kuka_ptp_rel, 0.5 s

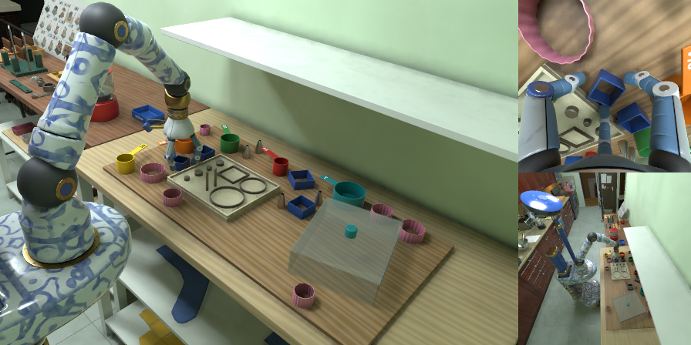R joints -14 30 4 104 -3 46 -3, 497 133 900, 0 0 -100, 93 38 0, 64, tips 0 -40 146, 35 20 147, -34 20 147. Torso joints 516. Base. Camera -218 -804 1585, 65 55 -52, 68 -73 6

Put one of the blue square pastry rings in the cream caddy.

GRIP(42.9)
SET_thumb({thumb_x 0.0, thumb_y 11.3, thumb_z 0.2})
SET_index({index_x -9.8, index_y -5.5, index_z 0.0})
SET_middle({middle_x 10.0, middle_y -5.7, middle_z 0.1})
